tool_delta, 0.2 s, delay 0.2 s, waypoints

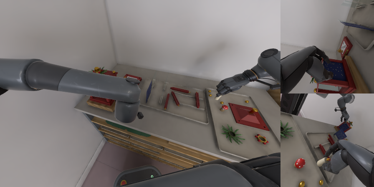R 487 415 391, -8 98 16, -99 -6 -12, 7, tips 16 30 124, 25 63 125, 6 44 66, -13 41 58. L -114 354 353, -59 66 46, -29 35 -89, 17, tips 17 -23 124, 25 -69 125, 6 -44 75, -13 -40 67. Base. Camera 516, 0 72 69, 100 0 0

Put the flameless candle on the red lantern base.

R469537417501501508493t502508498i499492498m500500500r500499500 L500500499500501499499t500500499i500500500m500500500r500501500
